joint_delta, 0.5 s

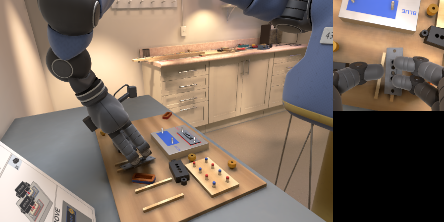R joints 114 21 -126 99 -73 39 58, 682 -124 37, -40 -8 -91, -19 98 0, 12, tips 0 -18 159, 15 17 160, -15 17 160. Torso joints 607. Camera 749 333 319, -30 -89 -36, -94 34 -6

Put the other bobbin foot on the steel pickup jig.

R498500500499501498500501t500501500i500500500m500500500
